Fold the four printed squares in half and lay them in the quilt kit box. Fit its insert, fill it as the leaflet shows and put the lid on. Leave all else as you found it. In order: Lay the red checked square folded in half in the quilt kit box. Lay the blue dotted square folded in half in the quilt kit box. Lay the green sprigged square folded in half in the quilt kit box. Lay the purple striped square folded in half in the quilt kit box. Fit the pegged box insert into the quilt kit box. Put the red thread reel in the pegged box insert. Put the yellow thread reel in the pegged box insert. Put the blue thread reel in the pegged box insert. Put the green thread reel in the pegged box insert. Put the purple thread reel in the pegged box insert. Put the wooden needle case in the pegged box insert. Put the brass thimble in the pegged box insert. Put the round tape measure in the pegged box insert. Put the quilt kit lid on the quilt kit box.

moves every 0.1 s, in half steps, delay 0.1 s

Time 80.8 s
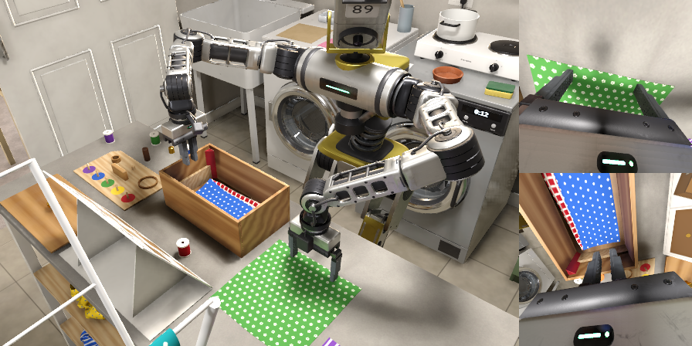C536 R446673505500600500431500428016e443620577 L525710443500600499574500432110e587621430

L538504536e528506495
L537504534e528514495
L537504534e528512495
L538502536
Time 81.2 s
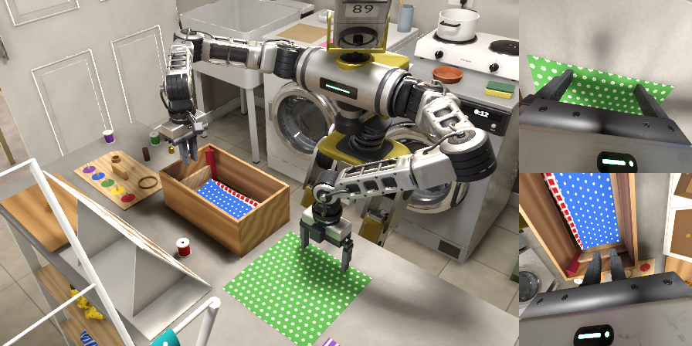C536 R446673505500600500431500428016e443620577 L533710450500600499574500432110e593622429

L538502536
L535504532
L530504528
L526502522
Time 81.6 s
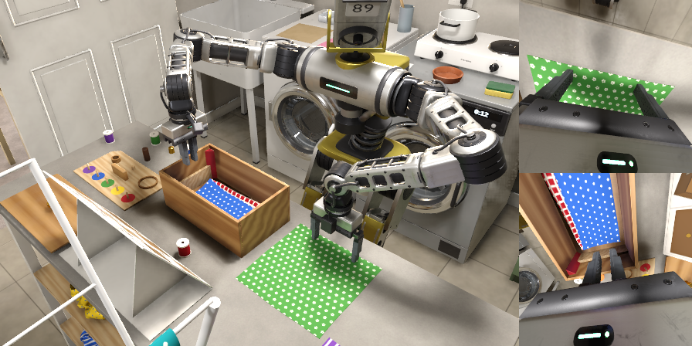C536 R446673505500600500431500428016e443619577 L540710457500600499574500432110e598623428

L516502515
hold
hold
hold
L502488501
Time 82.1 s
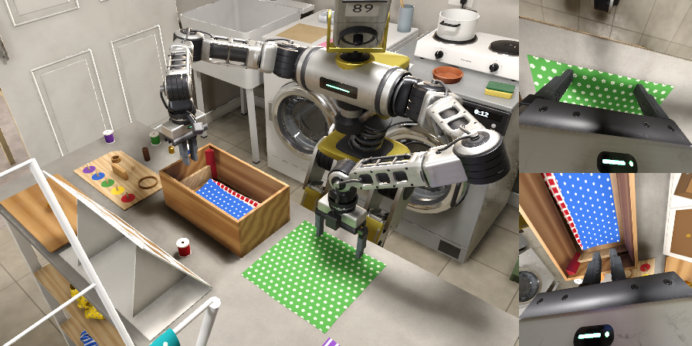C536 R446673505500600500431500428016e443619577 L542710459500600500574500432110e599623428

R502500500 L502472501
R505500497 L501462498500504500500
R507500494 L500460494500506500500e516478504
R505500495 L499476496500504500500e505480505
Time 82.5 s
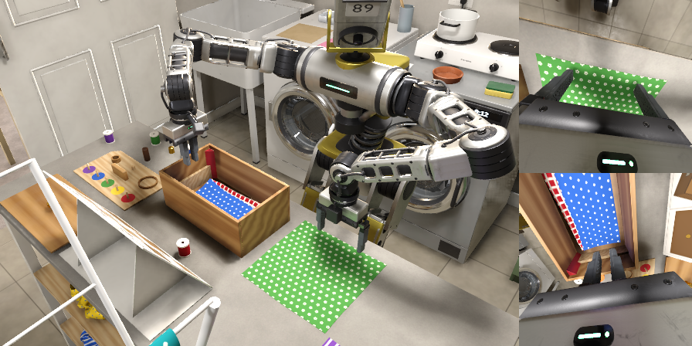C536 R447673504500600500431500428016e443619577 L543703459500600500572500431110e602621429

L500492498e500492502
hold
hold
hold
hold
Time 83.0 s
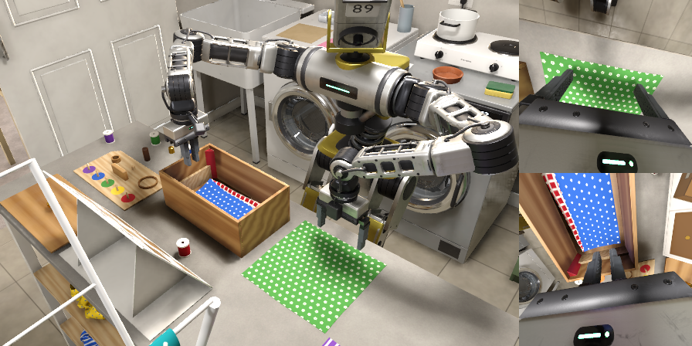C536 R448672504500600500431500428016e443619576 L543701458500600500572500430110e602618429

R516500490500500500528 L499500490500514500495
R531500478 L499498478500528500500
R536500472500498500500 L499496473500532500495
R536498472 L499496473500534500500
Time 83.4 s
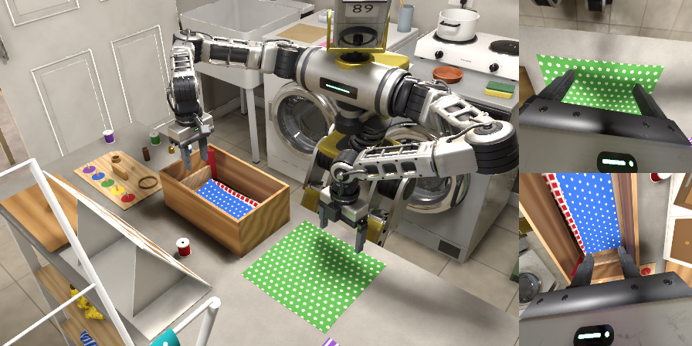C536 R452673501500600500431500428044e443619573 L542701455500600500561500421100e604619429

R536498472 L499496473500534500495
R536500472e506488467 L501498473500534500500
R534500473 L499498473500534500495
R535498475 L499498473500534500500
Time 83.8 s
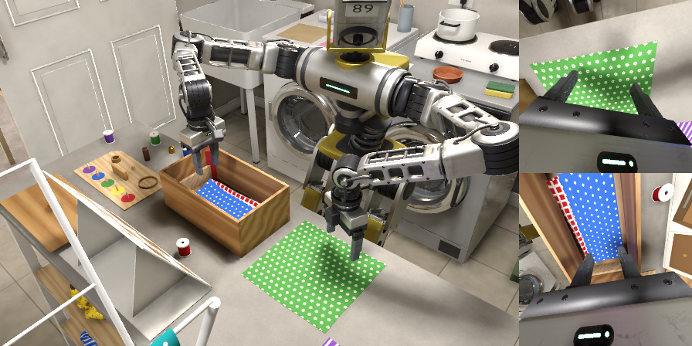C536 R460672495500600500431500427044e444617566 L543700449500600500539500408090e607619430

R537498474500498500500 L499496473500532500495
R536498472 L502496475500532500500
R536500472 L501498473500534500495e507494502
R536500472 L499498473500534500500e500498502
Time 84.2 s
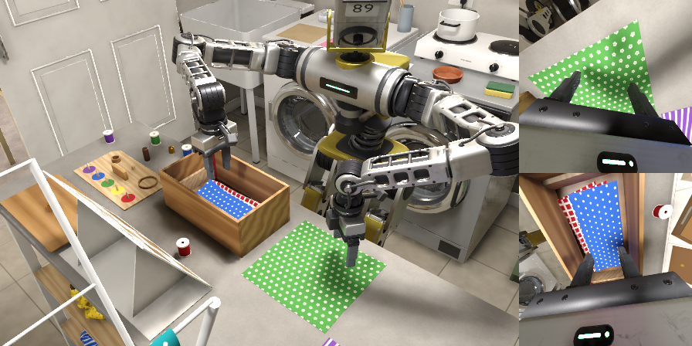C536 R468672489500600500432500427044e446616558 L543699444500600501514501401080e609620430

R534498473 L498496474498534500495e504500501
R534498473 L499496473498534500500
R537500474 L499496473500532500495
R536500472e516494465 L499496473500532500500
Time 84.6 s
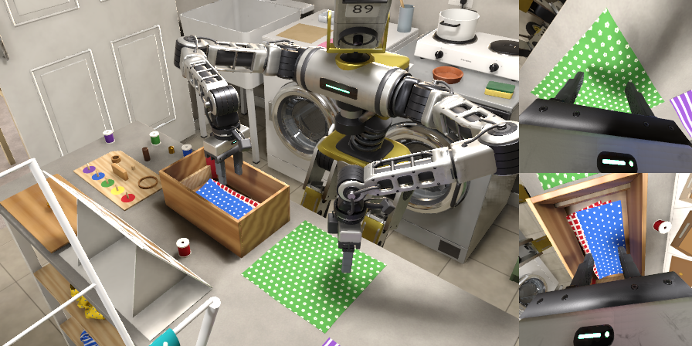C536 R476672483500600500432500427044e449616550 L542699438500600500488500401070e610620430

R536500472e518490466 L499498473500534500495
R535498475500498500500 L499498473500534500500
R534498473 L499498473500534500495
R536500472 L501496473498534500500
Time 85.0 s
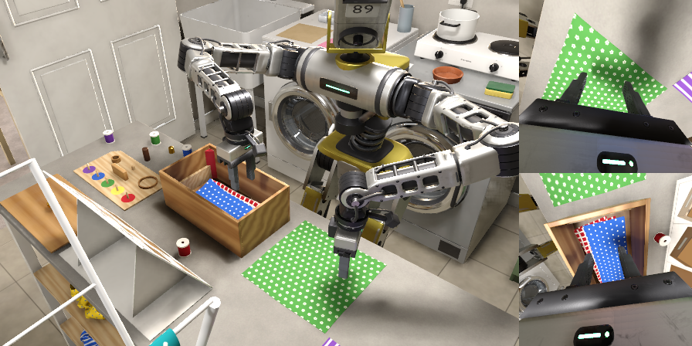C536 R484672477500600500432500426044e453614543 L542698432500600500463500407060e611620430

R536500472 L501498473498532500495
R536498472 L500498475500532500500
R538502470 L498500476500530500495
R541508465500498500500e531500459 L499502480500526500500
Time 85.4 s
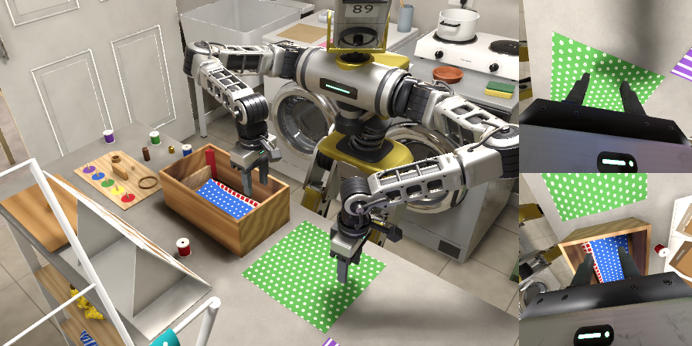C536 R492671470500600500432500426044e457614535 L542697426500600500441500420050e611621430

R550516452e543504448 L501512487500516500495
R557526440e553516439 L501522496
R548540447e547522449 L500524500
R534550463 L500520500
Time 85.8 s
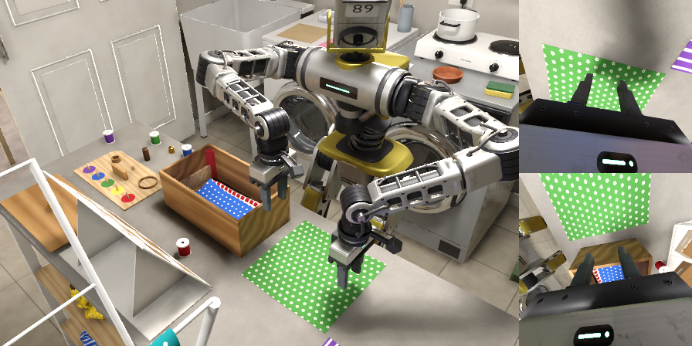C536 R504676459500600500433500426044e467616523 L543701424500600500433500426045e611623430

R518562481 L498516500
R507574494 L498514500
R500580498 L500514500
R498578500 L500514500
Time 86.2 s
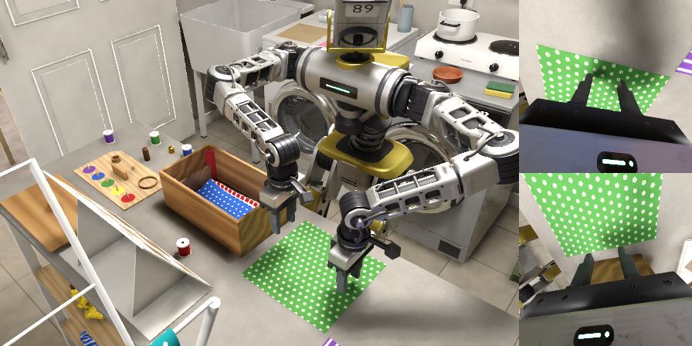C536 R507691456500600500433500426044e472623517 L542704424500600500433500426045e610624429

R500570500e501532496 L500512500e494498500
R500562500e503524497 L500512500
R500544500 L500512500
R500528500 L500512500
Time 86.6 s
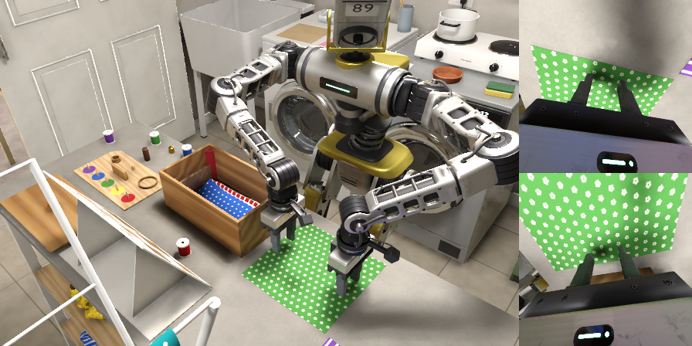C536 R507706456500600500433500426044e472631516 L542707424500600500433500426045e609624429

R500520500 L500512500
R500516500 L500512500
R500508500 L500508500
L500504500500500500497
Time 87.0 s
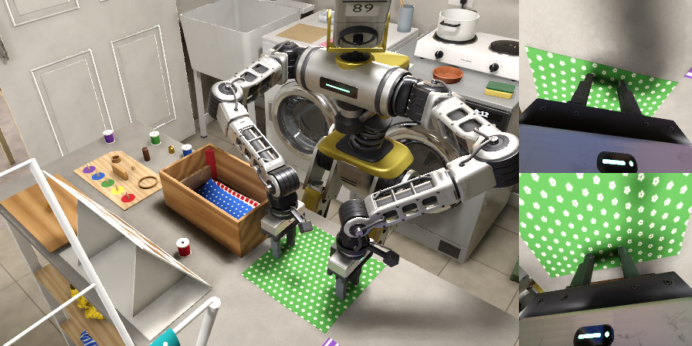C536 R507710456500600500433500426044e473634516 L542710424500600500433500426045e608626429

L500504500500500500496
hold
L502502500500502500503
hold
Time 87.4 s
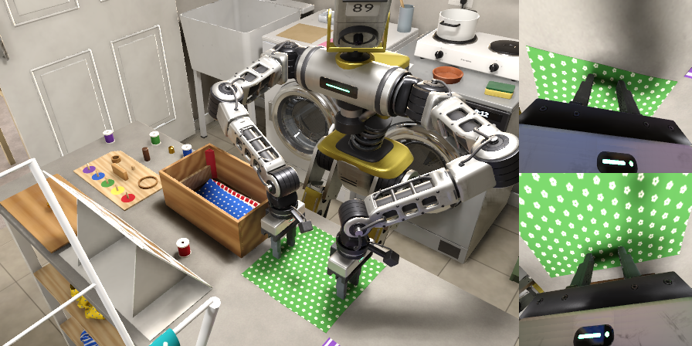C536 R507710456500600500433500426044e473634516 L542710424500600500433500426041e608626429

hold
R500504500500500500495 L500504500500500500495
hold
R500504500500500500495 L500504500500500500495
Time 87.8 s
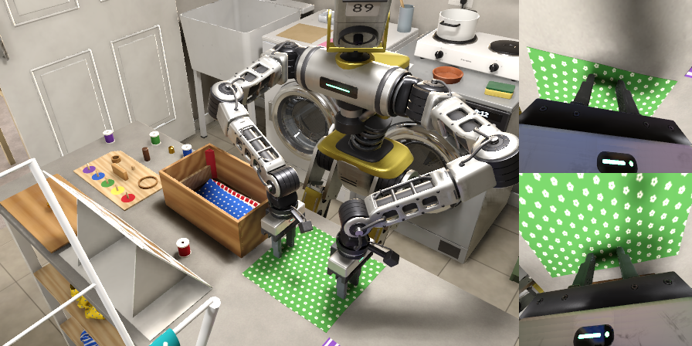C536 R507710456500600500433500426039e473634516 L542710424500600500433500426039e608626429

hold
R498504500500500500495 L500502500500500500495
hold
R498504500500500500495 L500504500500500500495
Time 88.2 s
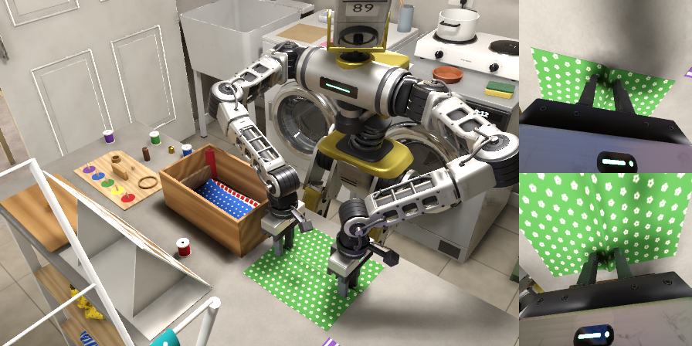C536 R507710456500600500433500426030e473634516 L542710424500600500433500426030e608626429

hold
R500504500500500500495 L500502500500500500495
hold
R498504500500500500495 L500504498500500500495
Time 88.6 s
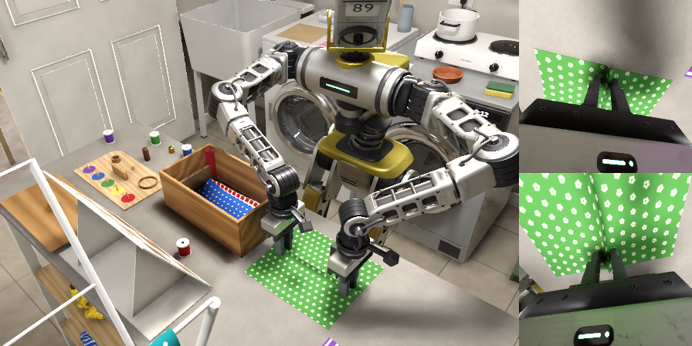C536 R507710456500600500433500426020e473634516 L542710424500600500433500426020e608626429

hold
R498504500500500500495 L500502500500500500495
hold
R500504500500500500497 L500504500500500500497
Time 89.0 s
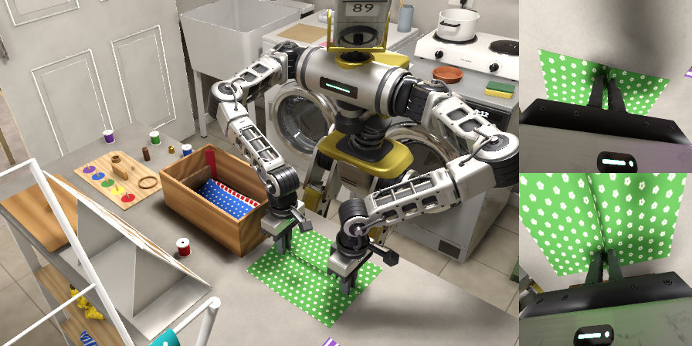C536 R507710456500600500433500426011e472634516 L542710424500600500433500426010e608626429

hold
R500504500502500500497 L500502500502500500497
hold
L500504500500500500500
